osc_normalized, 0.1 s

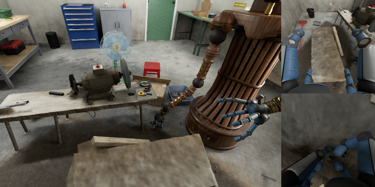R 489 -446 20, 28 -24 -93, 15 97 -20, 14, tips 0 1 179, 34 0 132, 0 35 132, -34 0 132. L 643 196 758, 66 -56 -50, -13 -74 66, 195, tips 0 110 179, 110 0 179, 0 -110 179, -110 0 179. Base. Camera 1350 283 1313, -52 -61 -60, -77 64 2

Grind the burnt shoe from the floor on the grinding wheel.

[0.002, 0.039, -0.002, 0.000, 0.000, 0.000, 0.86, 0.000, 0.000, 0.000, 0.000, 0.000, 0.000, 0.000, 0.000, 0.000, 0.000, 0.000, 0.000, 0.000, 0.000, 0.000, 0.000, 0.000, 0.000, -1.00, 0.000, 0.000, 0.000, 0.000, 0.000, 0.000, 0.000, 0.000, 0.000, 0.000, 0.000, 0.000, 0.000, 0.000, 0.000]
